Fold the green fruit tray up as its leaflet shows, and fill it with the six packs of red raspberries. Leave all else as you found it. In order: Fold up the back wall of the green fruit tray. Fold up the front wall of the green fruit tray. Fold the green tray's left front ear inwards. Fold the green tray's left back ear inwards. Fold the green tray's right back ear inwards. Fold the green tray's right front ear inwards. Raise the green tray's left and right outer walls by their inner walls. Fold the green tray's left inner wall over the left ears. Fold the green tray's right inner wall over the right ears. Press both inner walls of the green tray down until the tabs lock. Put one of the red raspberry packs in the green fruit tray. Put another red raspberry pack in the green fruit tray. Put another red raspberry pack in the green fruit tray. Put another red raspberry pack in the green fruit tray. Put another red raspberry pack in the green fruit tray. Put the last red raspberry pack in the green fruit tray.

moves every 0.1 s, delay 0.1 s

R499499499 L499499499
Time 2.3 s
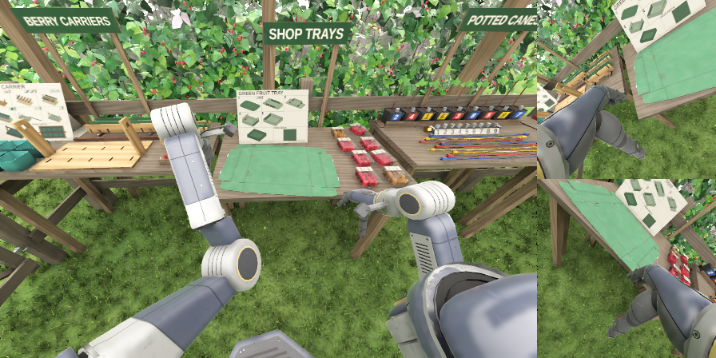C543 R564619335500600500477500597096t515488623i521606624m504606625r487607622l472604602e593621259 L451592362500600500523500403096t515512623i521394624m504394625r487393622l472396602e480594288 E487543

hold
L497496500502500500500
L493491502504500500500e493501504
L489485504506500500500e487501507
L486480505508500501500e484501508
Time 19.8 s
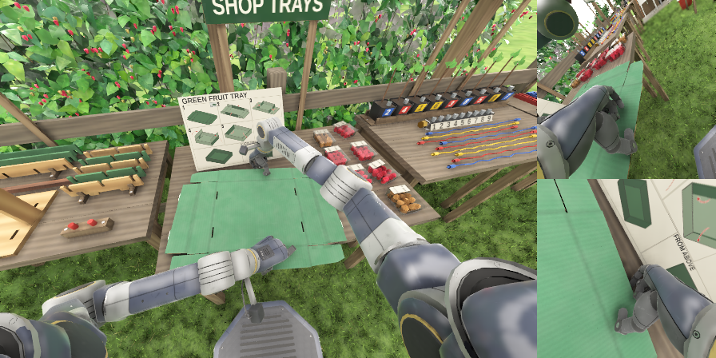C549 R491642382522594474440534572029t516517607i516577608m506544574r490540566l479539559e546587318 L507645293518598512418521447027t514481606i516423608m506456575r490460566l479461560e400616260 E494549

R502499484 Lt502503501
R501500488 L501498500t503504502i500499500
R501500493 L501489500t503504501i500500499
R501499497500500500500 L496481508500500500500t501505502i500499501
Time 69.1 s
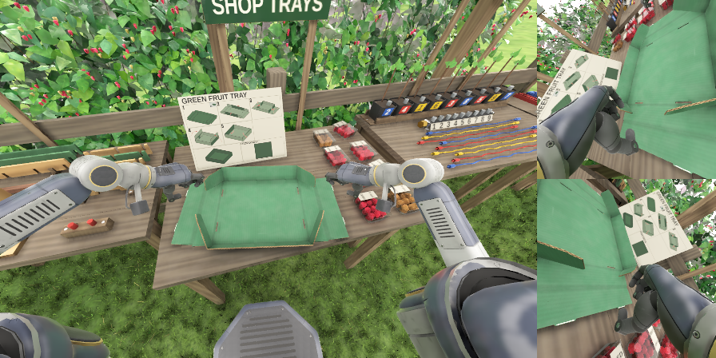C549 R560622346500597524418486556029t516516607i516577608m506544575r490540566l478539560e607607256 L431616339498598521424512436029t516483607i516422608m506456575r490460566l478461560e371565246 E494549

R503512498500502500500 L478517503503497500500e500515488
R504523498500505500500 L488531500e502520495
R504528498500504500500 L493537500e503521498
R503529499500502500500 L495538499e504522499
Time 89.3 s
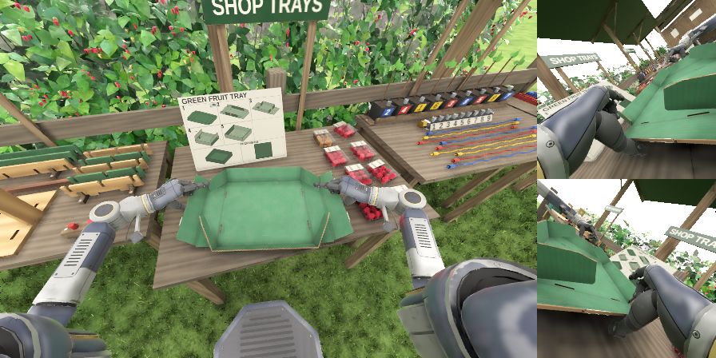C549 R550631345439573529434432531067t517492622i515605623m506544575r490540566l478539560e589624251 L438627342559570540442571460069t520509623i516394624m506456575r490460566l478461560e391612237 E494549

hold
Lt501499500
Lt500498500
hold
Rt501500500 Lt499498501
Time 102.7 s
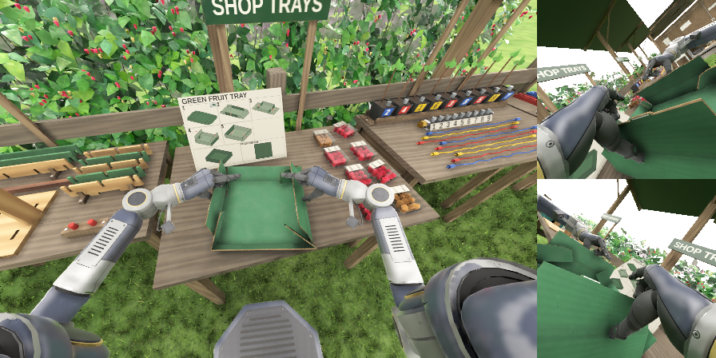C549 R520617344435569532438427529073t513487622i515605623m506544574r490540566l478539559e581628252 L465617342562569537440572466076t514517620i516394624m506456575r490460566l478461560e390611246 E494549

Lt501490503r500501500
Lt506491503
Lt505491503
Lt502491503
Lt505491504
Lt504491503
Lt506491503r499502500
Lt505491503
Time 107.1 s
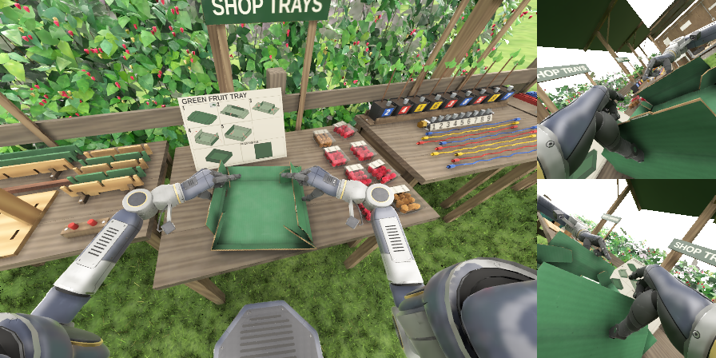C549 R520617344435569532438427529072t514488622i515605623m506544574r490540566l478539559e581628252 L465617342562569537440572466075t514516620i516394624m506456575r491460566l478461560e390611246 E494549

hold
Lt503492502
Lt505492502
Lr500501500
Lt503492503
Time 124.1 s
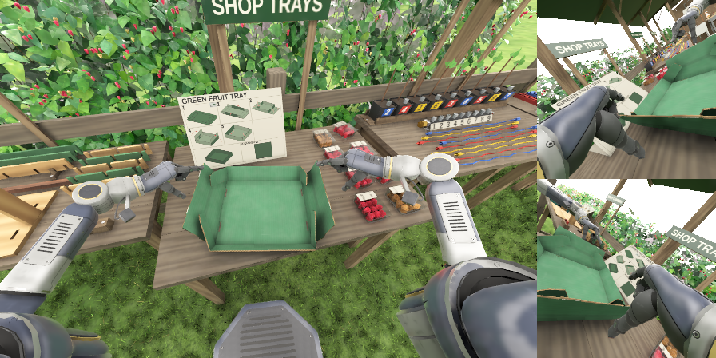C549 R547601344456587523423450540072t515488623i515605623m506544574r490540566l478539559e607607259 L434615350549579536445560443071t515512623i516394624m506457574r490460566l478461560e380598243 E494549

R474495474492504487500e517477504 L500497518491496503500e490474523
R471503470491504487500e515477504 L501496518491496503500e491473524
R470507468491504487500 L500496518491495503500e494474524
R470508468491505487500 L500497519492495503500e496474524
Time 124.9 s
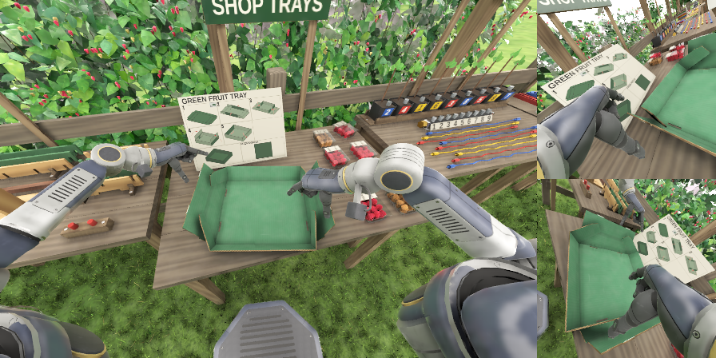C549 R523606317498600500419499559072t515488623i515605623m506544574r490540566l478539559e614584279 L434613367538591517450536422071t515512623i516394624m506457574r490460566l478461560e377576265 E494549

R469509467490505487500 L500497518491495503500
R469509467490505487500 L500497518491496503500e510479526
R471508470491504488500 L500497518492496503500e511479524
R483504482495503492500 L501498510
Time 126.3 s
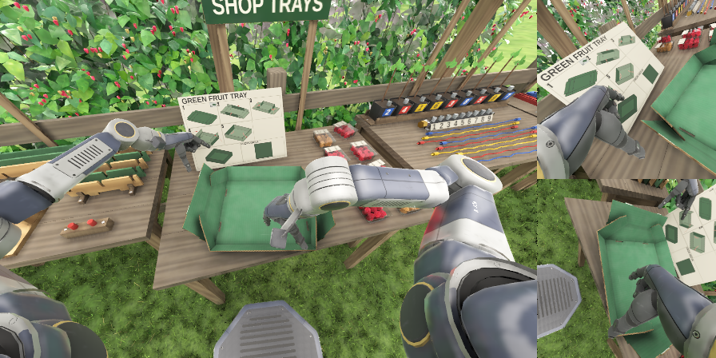C549 R509610301520597484427525563072t515488623i515605623m506544574r490540566l478539559e593570308 L433612376533594506454521414071t515512623i516394624m506457574r490460566l478461560e382565277 E494549

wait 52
R501518500 L502507500494500503500
R501537500e507519491 L503514501489500506500
R502543500e507521489 L504515503488501507500
R502541500e507521489 L503515502488501507500
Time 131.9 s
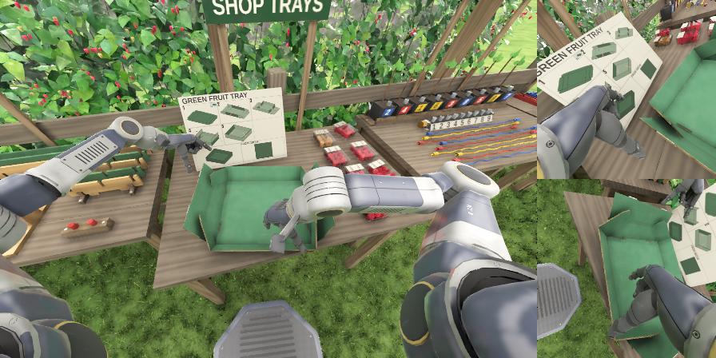C549 R509621301520597484427526563072t515488623i515605623m506544574r490540566l478539559e596577305 L434617376527596496453509412071t515512623i516394624m506457574r490460566l478461560e386562283 E494549

R501537499e505519490 L503515501487500507500
R500532499e504514492 L504515501487500507500
R500524499e503512493 L510515502489500507500
R501517500500499500500e503509494 L518514501491500506500
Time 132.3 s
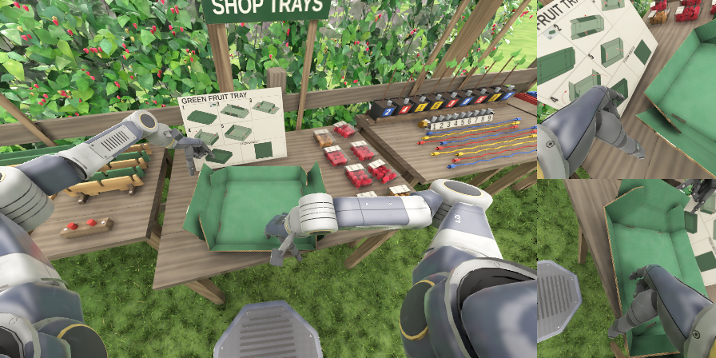C549 R509635301520597484427526563072t515488623i515605623m506544574r490540566l478539559e597583302 L435623377519596479453490413071t515512623i516394624m506457574r490460566l478461560e393560291 E494549

R501508501499496500500e502500498 L524509500493501506500
R503506502498492498500i501502500 L526504499496503506500
R504505504498490496500i502502500 L525502499497505506500
R503505504498490495500 L525503498497506506500
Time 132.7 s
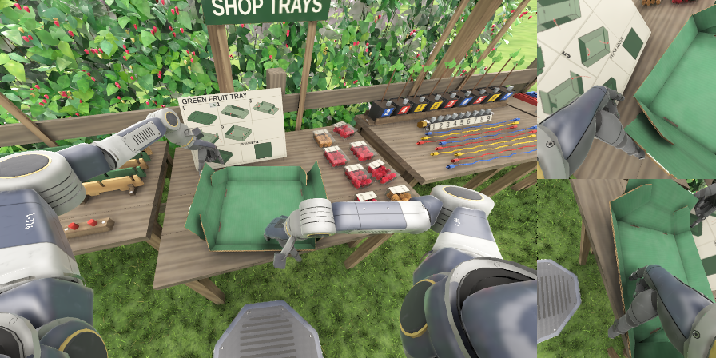C549 R509639303520597486421524556071t515488623i513604624m506544574r490540566l478539559e598583301 L445627377508594468452475416071t515512623i516394624m506457574r490460566l478461560e404559301 E494549

R503504504497490495500i503503499 L524502496498510507500
R503504504497490495500 L522501493499513508500
R503504504497489495500i504504499 L519499491500515508500e517491509
R503504504497489496500t495502500 L517498490501516508500
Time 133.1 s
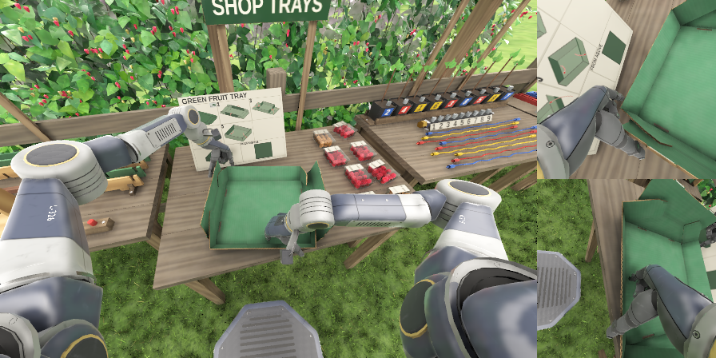C549 R510638304525596489414528544072t519486623i514603624m506544574r490540566l478539559e598579303 L454628375492593465442467426072t515512623i515394624m506457574r490460566l478461560e412556305 E494549

R504505504498489496500i503506498 L515498489502516507500i500501500
R504505503498489496500t494503500i503506498 L514499489503516506500
R503505503498489496500t495501500i503505498 L513499489503516506500
R502504503498489496500i503505498 L514499489503515505500
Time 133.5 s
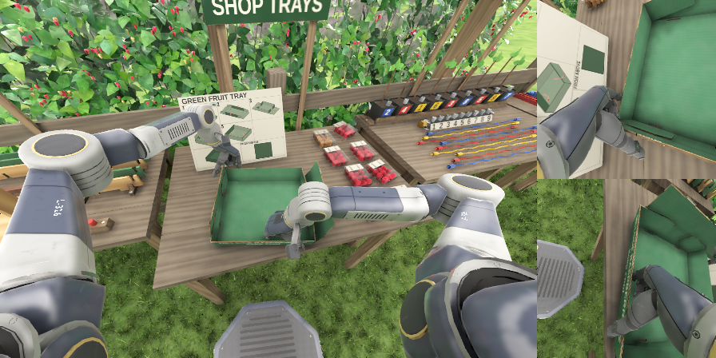C549 R511638306528596492409529530071t516489623i515604624m506544574r490540566l478539559e598577303 L460627371474593472429462440071t515512623i514394623m506457574r490460566l478461560e415554306 E494549

R502504502498493496500 L516500491502508503500i502500501
Ri503506498 L518500493501500500500
R502505499 L519501494501497498500e505498502
Ri503506498 L519503495503497495500e500499500
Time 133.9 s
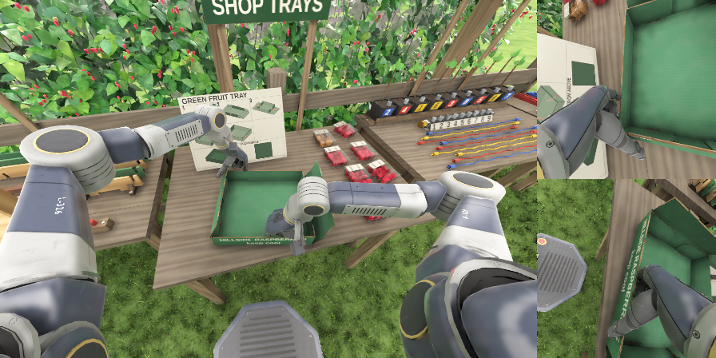C549 R511638307530595494408530523071t515488623i515604624m506544574r490540566l478539559e598576304 L465627368468592477426461445072t515513623i514394623m506457574r490460566l478461560e416553306 E494549

Ri503506498 L518507495505498492500i503502501e493502497
L515509494507498491500i504502501e486506494
Ri503506498 L509505492509498489500t506494503e476508489
Rt497500499i503506498 L504500491510499486500t510489505e469508484
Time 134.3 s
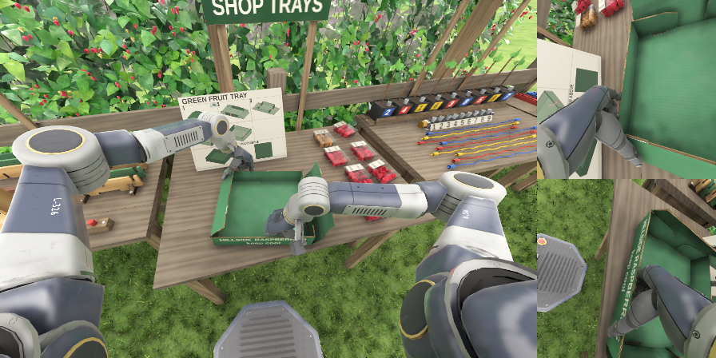C549 R511638307530595494407530523071t515488623i515605624m506544574r490540566l478539559e598576304 L472629368479597485425475439080t506521618i514394623m506457574r490460566l478461560e411553304 E494549

L501498491511499484500t514486507i503502501e467509481
L499498491511499484500t518483508i503503501
L498499490511498484500t521481508i502504501
Rt498500499 L499500489511497484500t524482508i500502501
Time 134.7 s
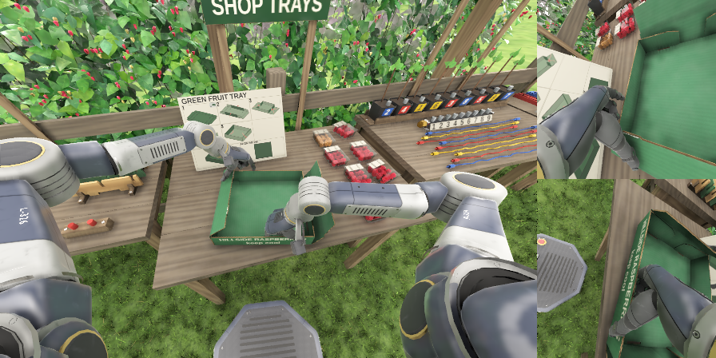C549 R511638308529595494407530523071t514489623i515606624m506544574r490540566l478539559e598576304 L472625367498600501422499437076t503518619i518396624m506457574r490460566l478461560e398555296 E494549

Rt498502500 L500504482510495487500t525485506i498498500
Rt499503500 L502507473507492492500t524487504e484484483
Rt502503501 L501510469504492497500t516491502e494469490
Rt503502500 L500511468502493500500t508498500i499499500e495481492
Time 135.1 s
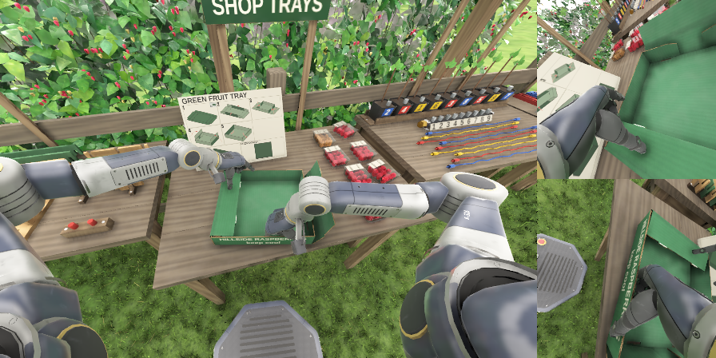C549 R511638308529595494407530523070t513490622i515606623m506544574r490540566l478539559e598576304 L473626359509599513428516433060t525501626i516396624m506457574r490460566l478461560e392549290 E494549

Rt499502500 L500512470499493503500t503504499e495503495
Rt498501500 L499515475496493506500t497509498e498512500
Rt499497501i502503499 L499519482493495509500t495512498
Rt504496501 L500522491491497511500t493514497
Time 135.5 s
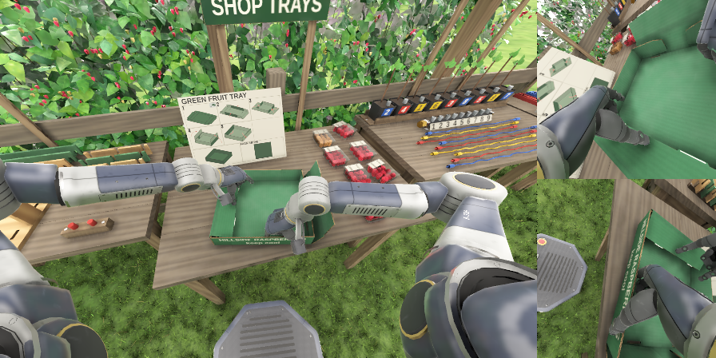C549 R511638308529595494407530523069t515491622i516607623m506544574r490540566l478539559e598576304 L473631347500599510433508426058t528499626i515395624m506457574r490460566l478461560e392550291 E494549

Rt498497500 L501523496489499511500t492515496
Rt496499499 L500523498488500511500t492513496
Rt495499499i502503499 L499518498491500509500t494512496
Lt493509496
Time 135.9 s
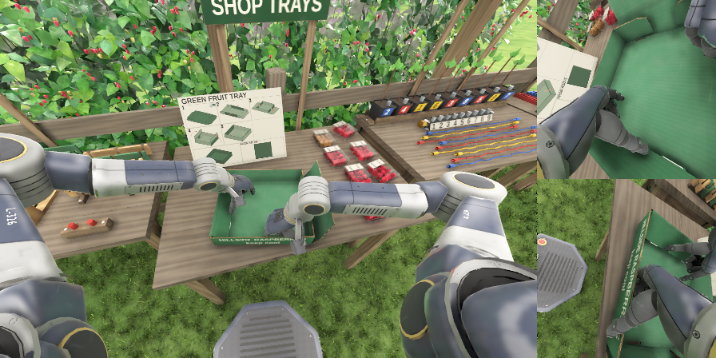C549 R511638308529595494407530523072t516489623i515607623m506544574r490540566l478539559e597576304 L474640345484598494434485426070t521511624i515394624m506457574r490460566l478461560e402549299 E494549

Rt495498498 Lt492507497
Ri503502499 Lt492506497
Rt495499499 Lt491505498
Rt497499499 L495506500498500502500t491504498i503500501
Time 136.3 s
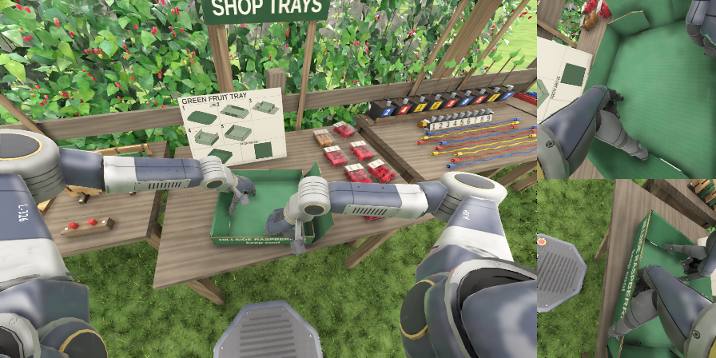C549 R511638308529596494407529523073t513487622i515607623m506544574r490540566l478539559e598576304 L474640345483598494435484426074t519515622i514394623m506457574r490460566l478461560e402549299 E494549

Rt500500499 Lt491503498
Ri503501500 Lt491502498
Rt501502500 Lt491501499i503500501
Rt499502501i503500501 Lt492500499i504500500
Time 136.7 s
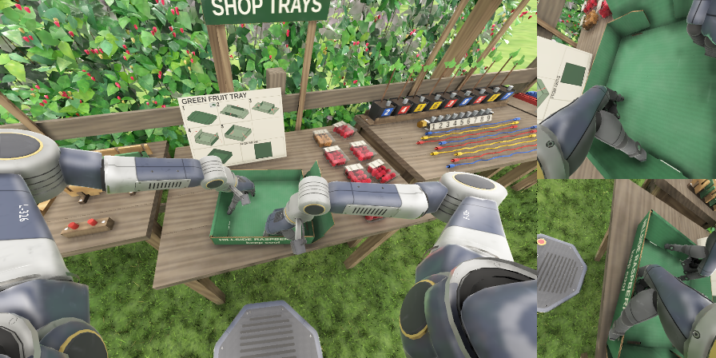C549 R511638308529596494407529523074t514486621i515607623m506544574r490540566l478539559e598577304 L474640345483598493435484426075t516516622i514395624m506457574r490460566l478461560e402549299 E494549

Rt500502501i503498501
Rt503502501i503496501 Lt492499500
Rt498502500i503495501
Rt498502501i503494502 Lt492498500
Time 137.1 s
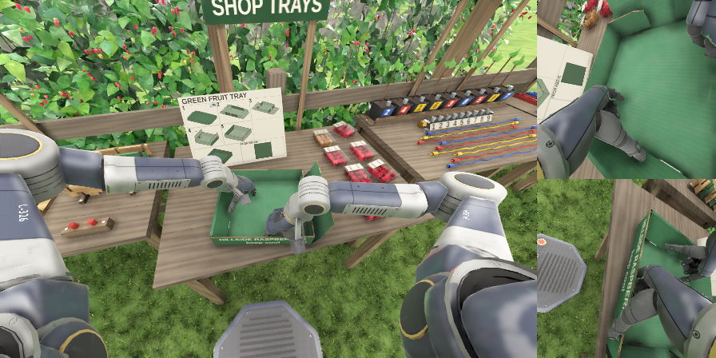C549 R511638308529596494407529523072t516488622i516606623m506544574r490540566l478539559e598577304 L474640345483598493435484426075t515515622i515394623m506457574r490460566l478461560e402549299 E494549

Rt499500502i503493503
Rt500500501i502491503 Lt493497500i504502501
Rt501500500i502489503 Lt493496500i504504501
Rt498501500i502488503 Li503506502
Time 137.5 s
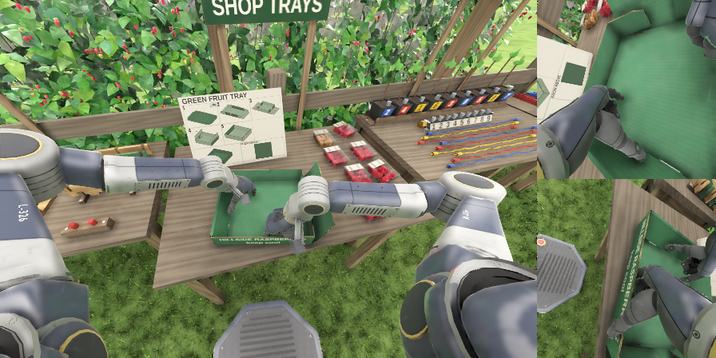C549 R510638308529596494407529523072t516487623i515605624m506544574r490540566l478539559e598577304 L474640345483598493435484426075t515515622i515393623m506457574r490460566l478461560e402549299 E494549

Rt498501500i502487503 Lt493497500i503508503
Li503510503
Rt498501500 Lt494498500i502511504
Lt494497500i502513504
Rt499501500 Li503514504
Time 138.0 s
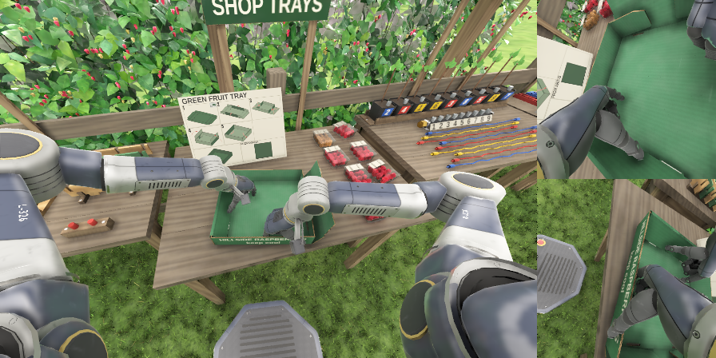C549 R510638308528596494407529523071t516487622i515603624m506544574r490540566l478539559e598577304 L475639345483598494435484426071t513512623i516395623m506457574r490460566l478461560e403549299 E494549

Lt495498500
Rt497501500 Lt496499500i502513503
Rt499500500 Lt498499500
Rt497500500 Lt499499500
Rt499499500
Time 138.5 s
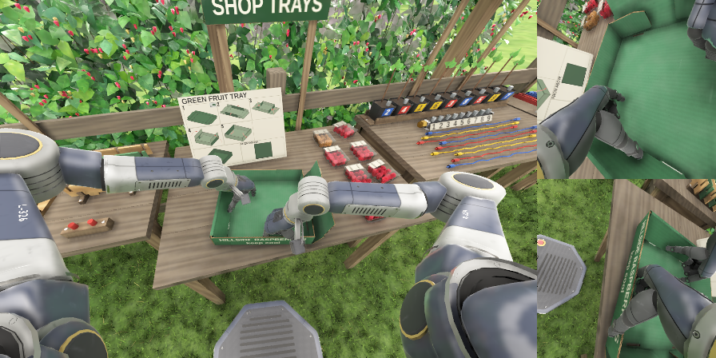C549 R510638308528596494407529523070t516489623i515603624m506544574r490540566l478539559e598577304 L475639345483598494435484426069t512511623i516397624m506457574r490460566l478461560e403549299 E494549

Lt500500499
Rt497499499i503488503 Lt500501499
Rt495499499 Lt499502499
hold
